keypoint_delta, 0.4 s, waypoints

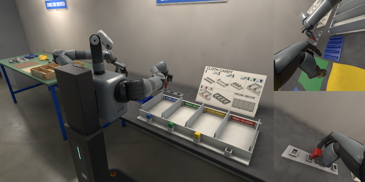R 249 643 1517, -4 100 3, 76 1 65, 12, tips 16 25 123, 25 62 125, 6 45 64, -14 43 57. L -145 525 1429, 0 100 0, -99 0 -12, 31, tips 17 -14 123, 26 -79 125, 6 -44 75, -13 -40 67. Base. Camera 728, -2 43 90, 100 4 0

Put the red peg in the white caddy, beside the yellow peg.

R509447463508501507488501493t504518496i499482494m500500500r500500500 L500500500504500500495500499t500500500m500500500r500500499 B500500500
